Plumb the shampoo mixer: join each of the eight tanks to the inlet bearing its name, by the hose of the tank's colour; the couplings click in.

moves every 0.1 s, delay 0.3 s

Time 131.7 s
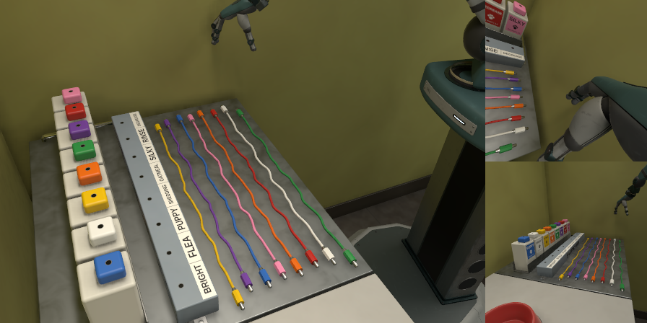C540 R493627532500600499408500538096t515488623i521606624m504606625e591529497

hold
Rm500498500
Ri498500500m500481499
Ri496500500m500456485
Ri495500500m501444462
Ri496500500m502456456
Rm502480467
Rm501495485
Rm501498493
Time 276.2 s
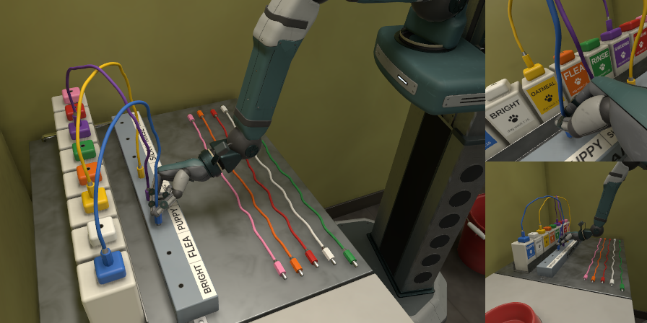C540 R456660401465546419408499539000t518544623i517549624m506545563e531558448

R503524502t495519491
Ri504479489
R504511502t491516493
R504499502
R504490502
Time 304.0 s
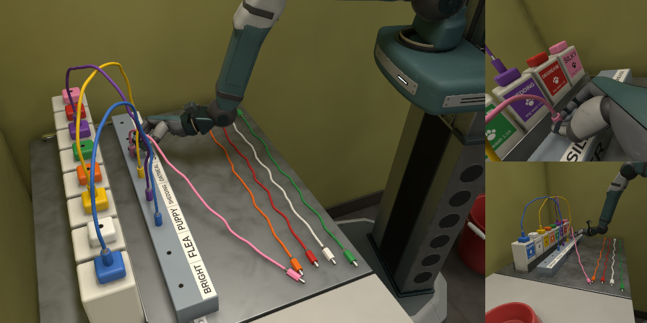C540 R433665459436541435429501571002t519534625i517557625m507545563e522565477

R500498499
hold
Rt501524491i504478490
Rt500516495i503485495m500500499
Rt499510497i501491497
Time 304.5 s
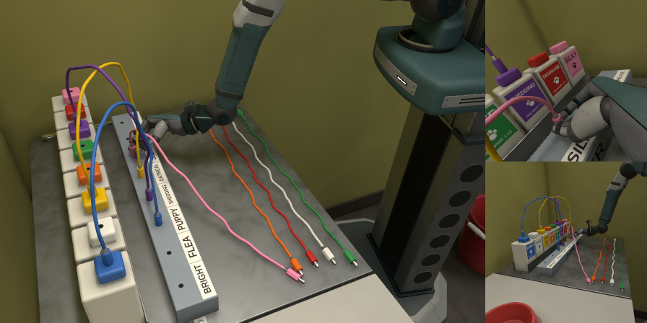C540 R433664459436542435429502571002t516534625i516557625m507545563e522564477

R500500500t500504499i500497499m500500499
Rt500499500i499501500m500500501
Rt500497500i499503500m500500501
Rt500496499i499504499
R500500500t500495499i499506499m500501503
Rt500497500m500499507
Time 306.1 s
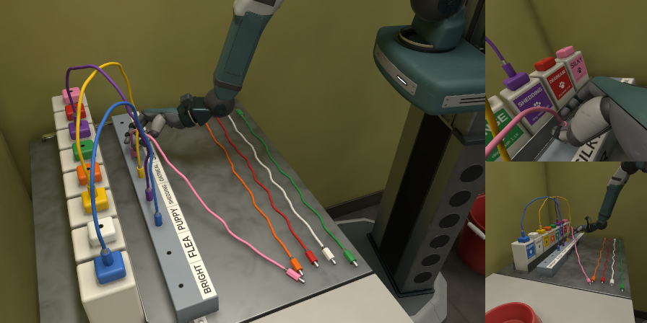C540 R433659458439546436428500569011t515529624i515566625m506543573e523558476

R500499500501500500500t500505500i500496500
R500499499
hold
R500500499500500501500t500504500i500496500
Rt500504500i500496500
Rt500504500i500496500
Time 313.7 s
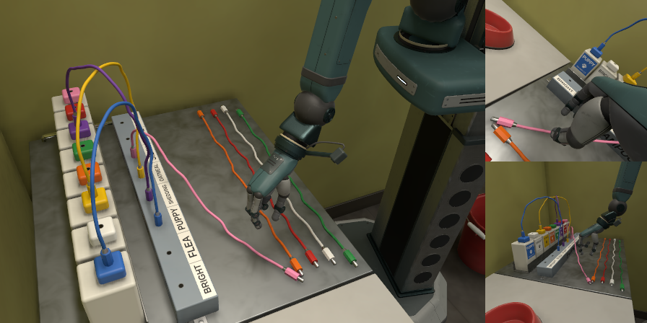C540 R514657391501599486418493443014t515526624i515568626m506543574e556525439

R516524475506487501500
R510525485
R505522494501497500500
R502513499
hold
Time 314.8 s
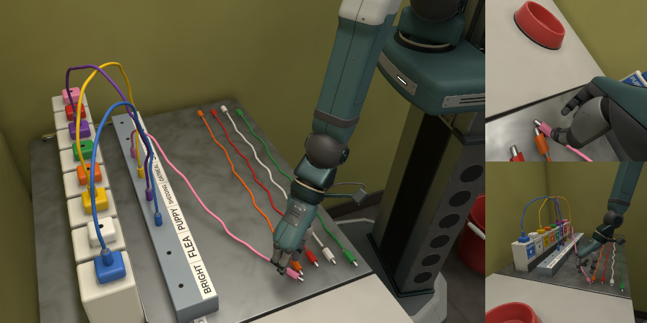C540 R524670376500600500437501422014t515526624i515568626m506543574e559536427

R500511499
R500512499
R499512499
R497511497
R497511497
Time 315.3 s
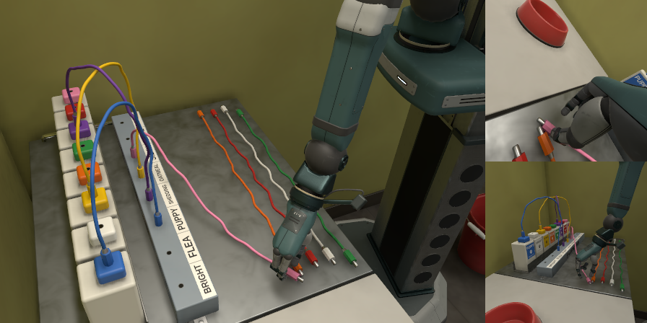C540 R524675376500600500438500421014t515526624i515568626m506543574e558539425

R498509497
R498511498t501503501
hold
Rt501506501
Rt501507500
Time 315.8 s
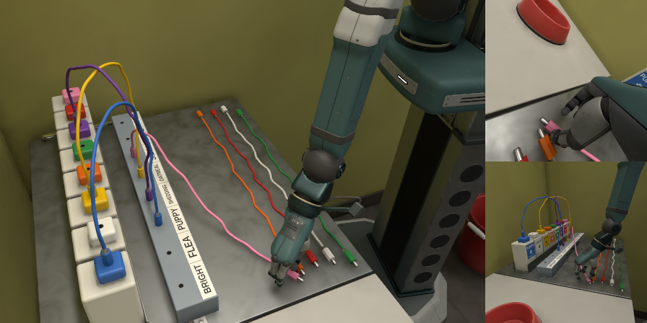C540 R523678375500600500438500421018t514523624i515568626m506543574e557543424

Rt501508500
Rt501509500
Rt501509500
Rt501510499
R499507499t502511499
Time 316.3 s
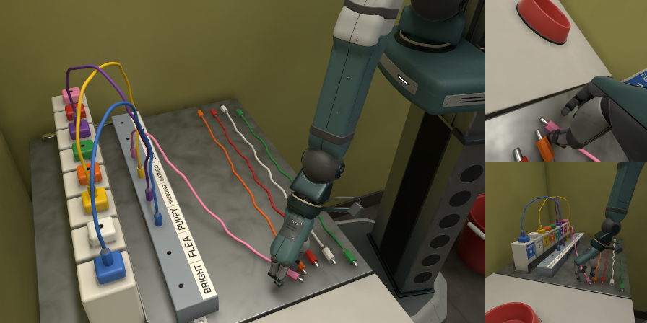C540 R523678375500600501438501422018t515522625i515568626m506543574e557543424

R499503499
R499498499t502511499
R500492499t501507499
R500494499t500503499
R499499499t499496500
R498507499t499493501
R498511498
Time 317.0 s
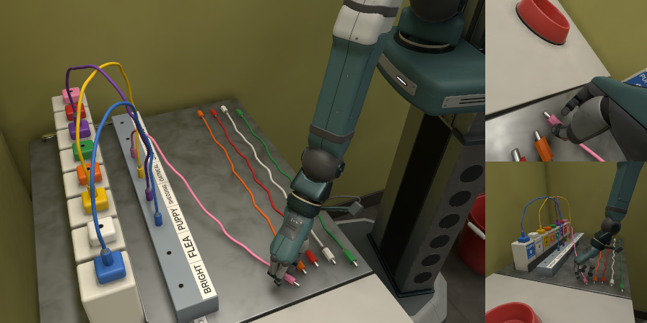C540 R522677375500600501438501422007t516533624i515568626m506543574e557542424

R499511499t499496500
R500509500t500498500
R500505500
R500505500500500500500
hold
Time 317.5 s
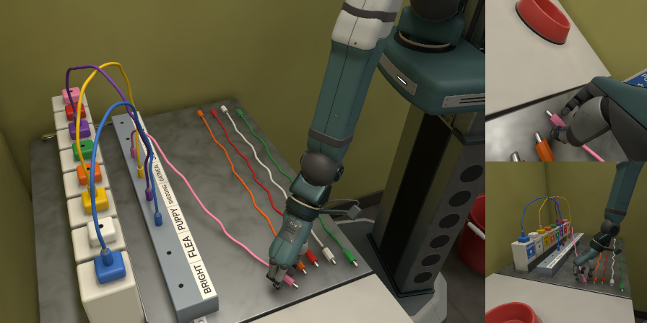C540 R522679374500600500438500422013t515527625i515567626m506543574e557544423

hold
Rt500505500i500495500
hold
Rt500506500i500495500
Rt500506500i501493500
Rt500506500i501493500
Rt500507500i501493500
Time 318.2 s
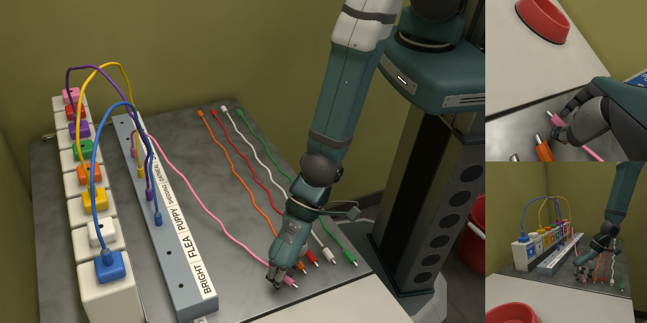C540 R522679373499600500438499422011t515527625i515565626m506543574e557544423

Rt500507499i501492499
Rt500508499i501491499
Rt500505498i501493498
Rt501509497i502490496m500500498
R501506502t501512496i502487495m500500497
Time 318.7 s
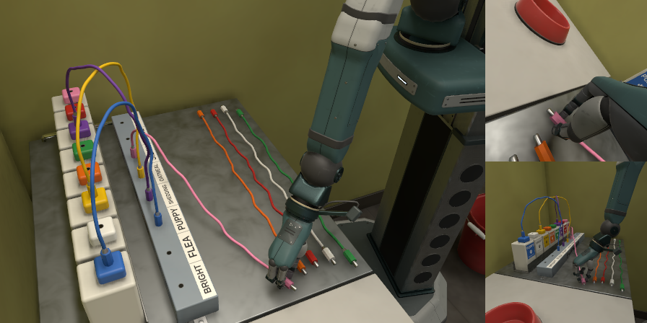C540 R522679373499600499438499422004t515532625i516559627m506543574e557544423

hold
R501505503500503497500t501511497m500500497
R500504503497509494500m500500497
R499503503495514491500
R499502503494516491500m500500497
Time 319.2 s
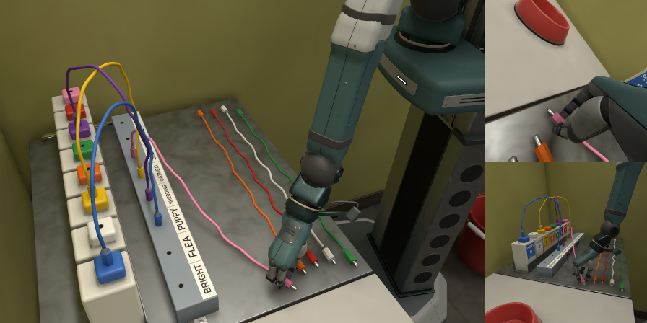C540 R521679373499600499438498422002t515534624i516559626m506543572e556545423

R499502503494515492500
R499501503494513493500t503511497m500500497
R500501503495509495500
Rm500500497
hold
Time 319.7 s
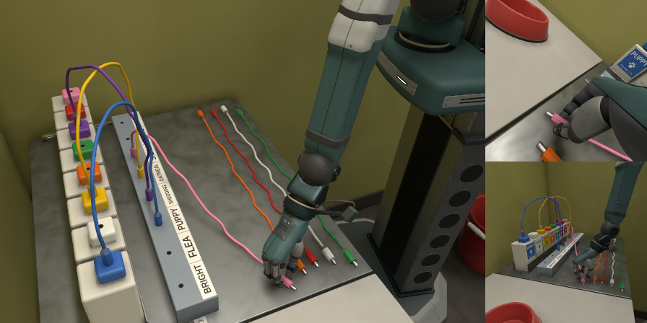C540 R521679373511599488421501438002t514533625i516558626m506544568e556545424

hold
Ri502488496m500501498
R500498500t503517494i503482493m500501499
R500491500t505526490i505474488
R499482502500500500500t505527489i506472487
R497473506500500501500t505527489
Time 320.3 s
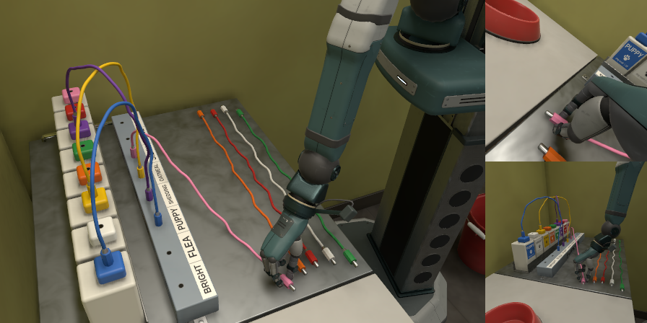C540 R521679374513598484418501443003t514533625i516558626m507544564e555545424

R492470514500499504500m500500499
R485470525501498508500i505473487
R479473534502497511500
R475476541503497513500
R473480544504497514500
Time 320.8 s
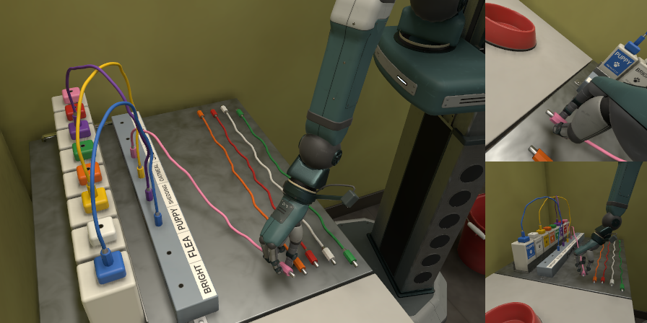C540 R520669376510598484418499443002t514534624i516557626m507545564e557536428

R472482545505497515500
R471482545505497516500
R471482546506498516500
R471482546507499515500
R472483546508499515500
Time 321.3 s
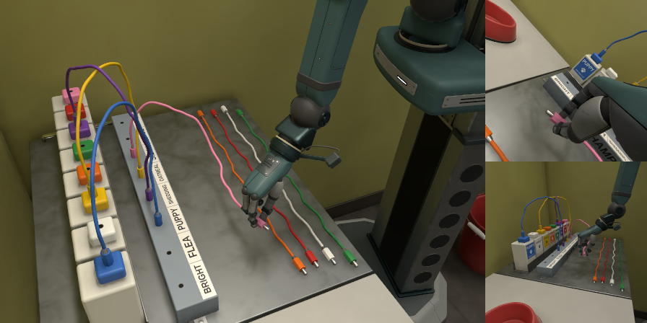C540 R507658396489599489423484438002t515534624i517557626m507545563e553526441

R472483545509500515500
R472483545509500515500
R471483546510501514500
R471483546511501514500
R472483546512501514500
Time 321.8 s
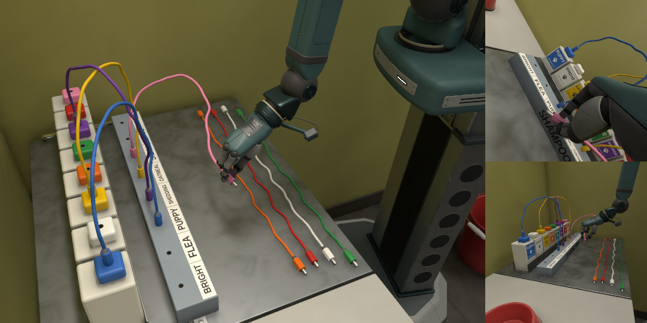C540 R491648419463593500431472433002t515534624i517557626m507545563e549521453

R472483545513501514500
R471484545514502513500
R471484545514502513500
R471484545514502513500
R471483545515503512500t506527489
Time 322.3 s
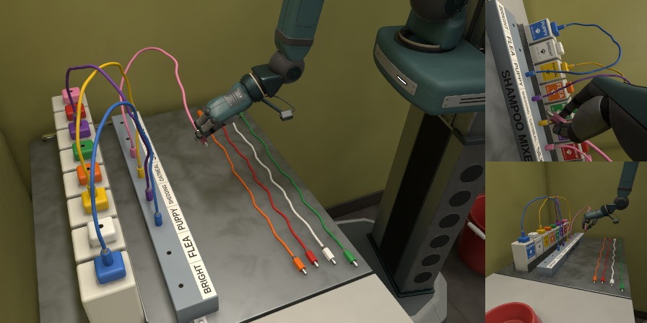C540 R476639442441579517438469428002t515534624i517557626m507545563e546519464

R471484545516503512500
R471484545516503511500
R467486542516503511500
R461488538516503510500
R455491530515502509500
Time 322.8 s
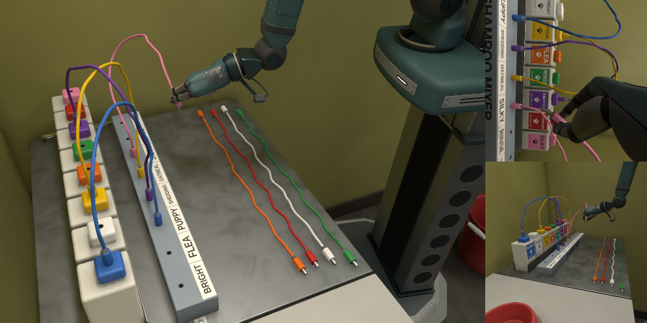C540 R461630465427557537441475423002t516534625i517557626m507545563e543520474

R450494522513501507500
R447498513511500506500
R445501506510500505500
R443503502509499505500
R443503499508499504500
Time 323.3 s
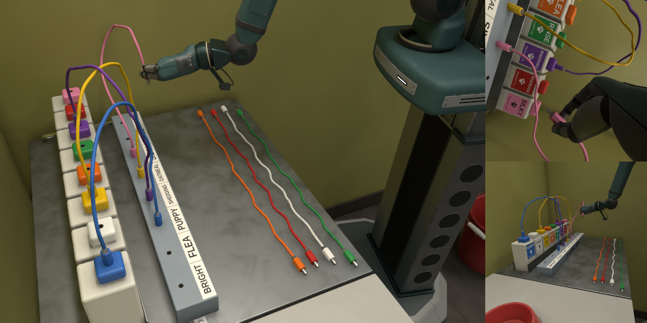C540 R439623482421532553441486421002t516534625i517557626m507545563e536527481

R445504498507499504500
R447505497507499504500
R452507497507499504500
R460509496505499503500
R472512496503499502500
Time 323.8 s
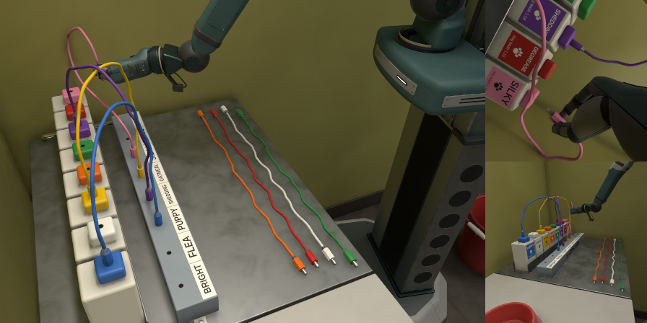C540 R411623485419517556442494419002t516534625i517557626m507545563e527545482

R485514496502499501500
R494513496
hold
hold
hold
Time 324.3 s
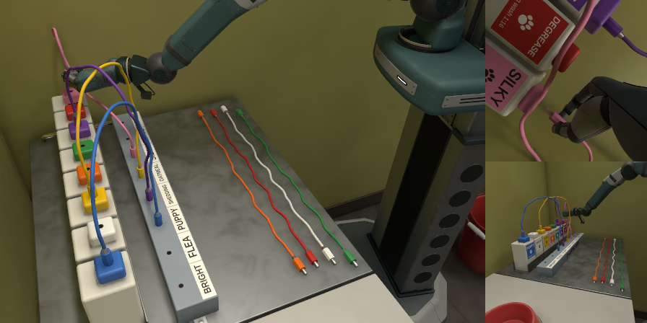C540 R393628484418508557443498418002t516534625i517557626m507545563e521565481

hold
R499501499
R499503498
R499504499
R500505500
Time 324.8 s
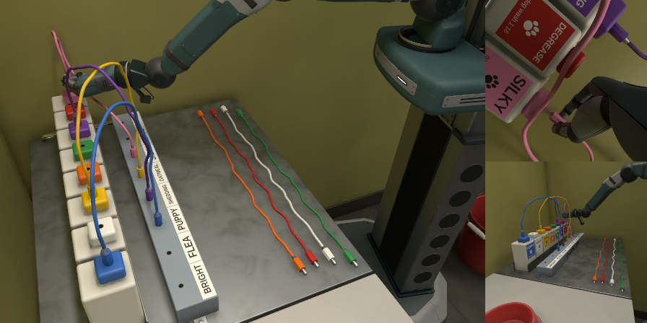C540 R392630484418508556443498418002t516534625i517557626m507545563e521567481

R500505500
R500505500
hold
hold
hold
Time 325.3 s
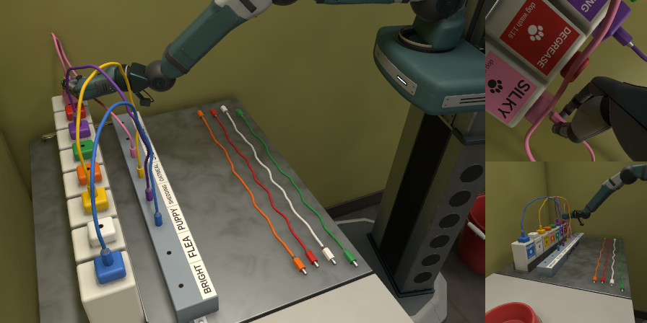C540 R392632483418508556443498418002t516534625i517557626m507545563e521570481

R501501499503500501500
R501502498506499503500
R501503498
R500505499502500501500
R500507500
R500508500
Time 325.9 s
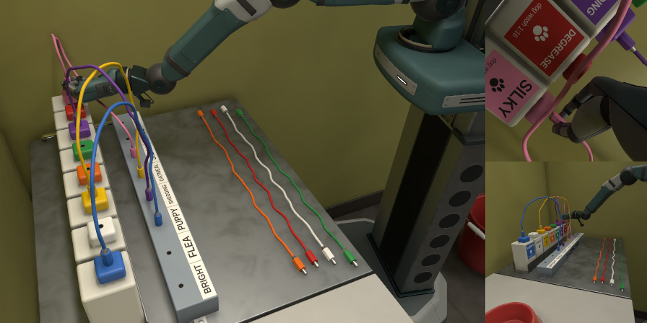C540 R392632483417503556444501417002t515534624i517557626m507545563e521571481

R500509500
R500511500
R501512500
R501513501
Rt510527489
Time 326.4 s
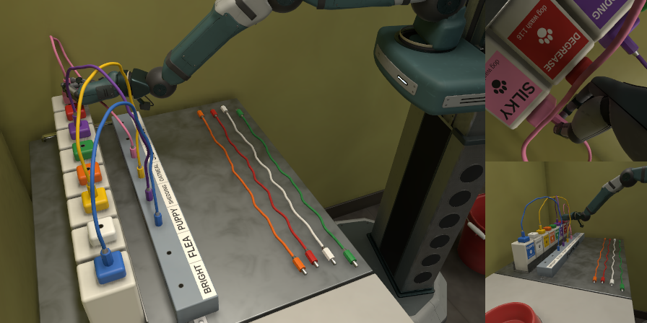C540 R392633482417501556444501417002t513534624i516557626m507545563e521573481

R501510501
R501505501
R501500501
R500500501
R500501501
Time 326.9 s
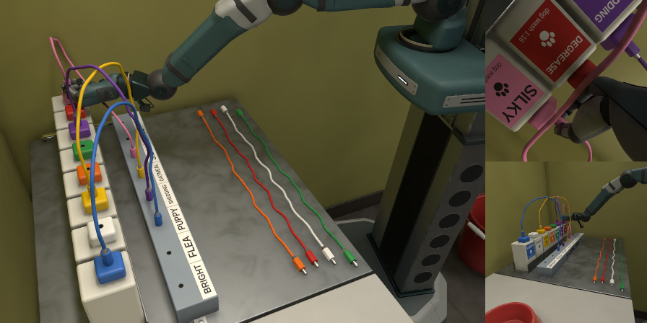C540 R392634482417501556444501417002t512534624i516557626m507545563e521575480

hold
hold
R500500500500500500500
hold
hold
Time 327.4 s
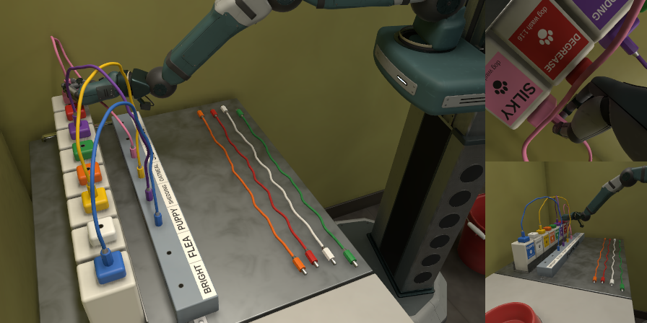C540 R392633482417502556444501417002t515534624i517557626m507545563e521573481

hold
R500500500
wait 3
Rt505519493i502480492
Rt501506498i500494498
Rt500499500i501501500
Rt500497500i501504500
Rt501496500i501507500m500500501
Rt500494499i499509499m500498504
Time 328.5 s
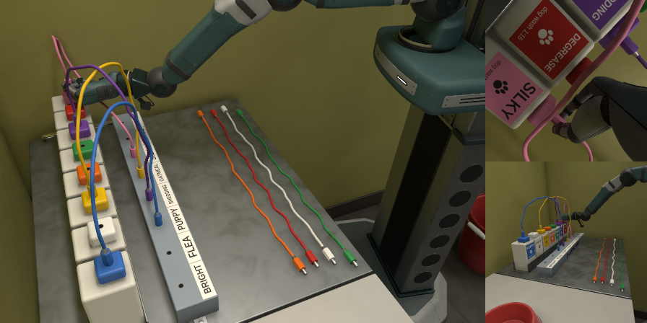C540 R392633483417502556444501417003t515533625i516557626m507545563e521573481

Rt500496500i499506500m500499507
Rt499500500i499502500
R500499500499500499500t500502500m500500503
R500497501495500494500m500500502
R499494502492501489500m500500502
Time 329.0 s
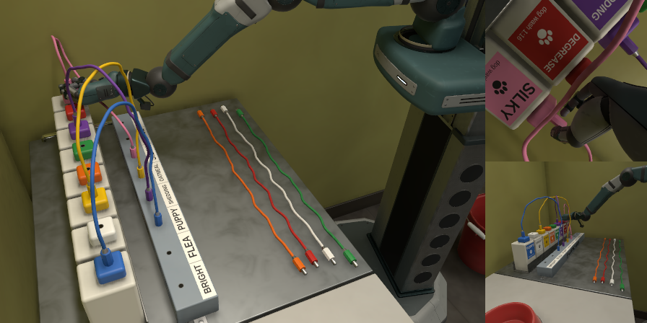C540 R392633482417502556444501417013t515527624i516566626m507543566e521573481

R499492502490502487500
R499490502490502487500m500500502
R499490501489503487500m500500502
R498490501489503486500m500500502
R498491501490504486500m500500502
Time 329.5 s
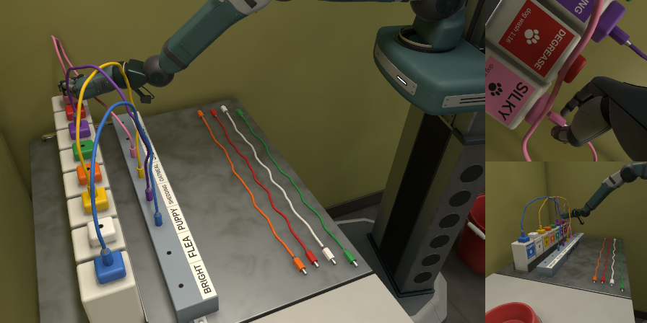C540 R392632483419517556443501418011t515528624i516566626m507543571e521566481

R498492501491503488500
R499495501495502493500
R499497500498501497500
R500500500
hold
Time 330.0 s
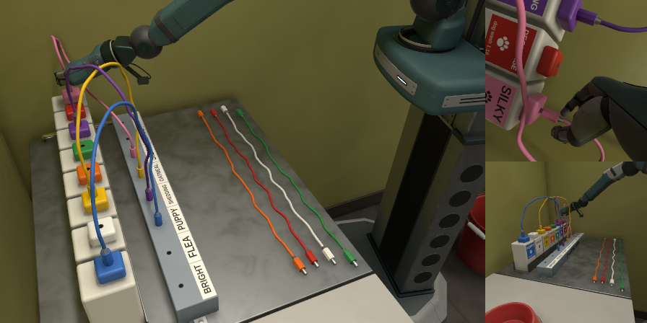C540 R392628484429544555439500421011t515528624i516566626m507543574e522559482

hold
Ri500497499
Rt500504500i500494500
R500499500500500501500
Rt500504500i500495500
Rt500504500i501494500
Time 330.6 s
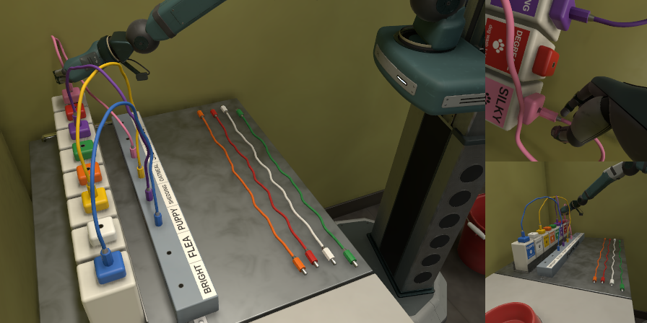C540 R392628484431547555438500422011t515528624i516565626m507543574e522559482

Rt500504500i501494500
Rt500504500i501494500
Rt500504500i501493499
Rt500504500i501493499
R500501500t500501500i500497499
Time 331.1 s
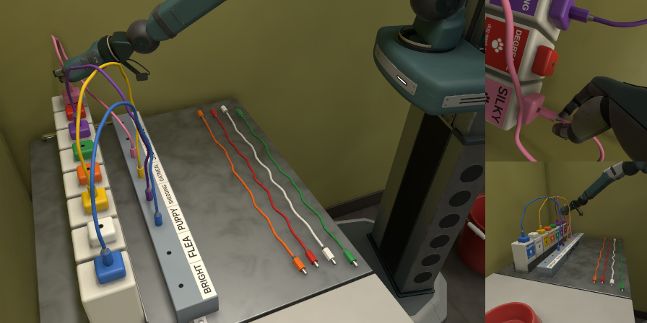C540 R391628484430547555438500422001t515534624i516557626m507543574e522559482

R500502501t500509497i501489496m500501499
R500504501t501516495i502484494m500500497
R500505501t502521493i504481492
Rt502524491i504478490m500500497
Rt503526490i505476488m500500497
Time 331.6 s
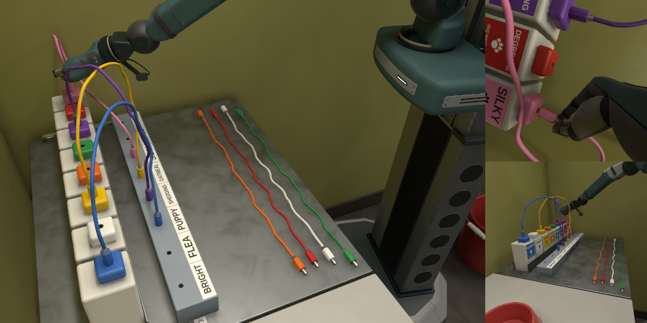C540 R391627484430546555438500421000t515534625i517552626m507543574e522559482

Rt503527489i505473487m500500497
Rt504527489i506472486m500500497
Rm500500497
R500506499m500500497
R499508498m500500497
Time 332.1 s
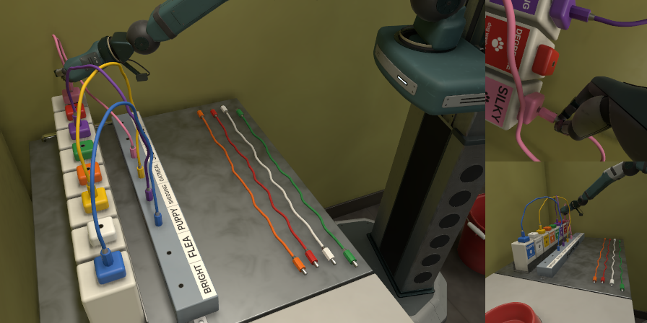C540 R391628484430546555438499422000t514539624i517551626m507543569e522559482

R499510498m500500497
R499513498m500501498
R500516499
R501520499m500501499
R501522499t505527488m500501499
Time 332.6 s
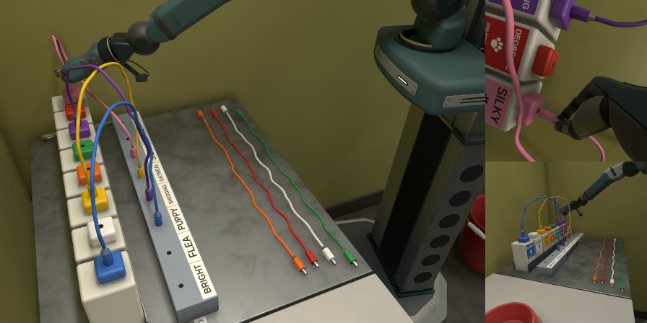C540 R391628483430546555438499421000t514539624i517551625m507543564e522560482

R501524500
R501528501
R501526500
R501526500
R501522500
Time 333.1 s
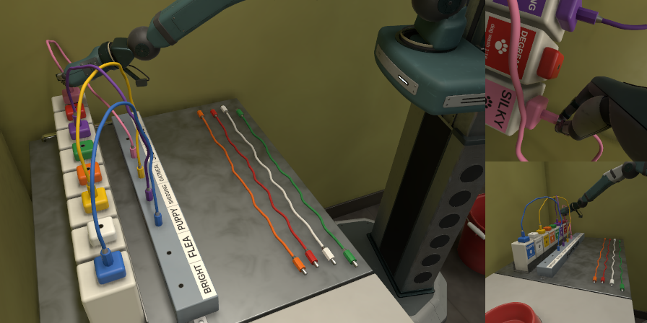C540 R391630483429545555438498421000t512538624i517551626m507545563e522563481

R501510499
R501498500
R501495500
hold
hold
